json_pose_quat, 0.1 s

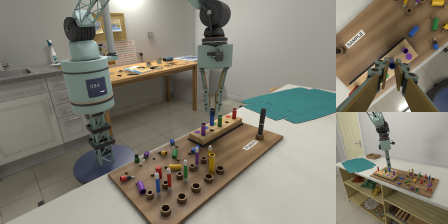R 945 145 136, 6 -7 -100, -74 -67 0, 16. Base. Camera 1399 -447 440, -72 58 -39, 64 76 -5
{"arm": {"position": [0.945, 0.145, 0.136], "rotation": [0.019, 0.913, -0.405, 0.044], "gripper": 0.016}, "base": [0.000, 0.000, 0.000]}

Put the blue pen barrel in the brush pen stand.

{"arm": {"position": [0.946, 0.146, 0.126], "rotation": [0.019, 0.913, -0.406, 0.044], "gripper": 0.013}}
